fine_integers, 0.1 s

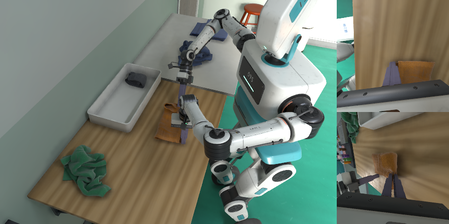R 357 -227 846, 24 62 -74, -45 -61 -65, 7. L 381 -29 794, 0 0 -100, 97 -24 1, 0. Base. Camera 623 746 1788, -15 -70 -70, -98 18 3
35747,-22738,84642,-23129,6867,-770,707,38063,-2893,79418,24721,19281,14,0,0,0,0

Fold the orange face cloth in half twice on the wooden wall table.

34986,-24548,82943,-23135,6881,-749,447,38063,-2875,78915,24731,19343,-22,6,1,-8,3
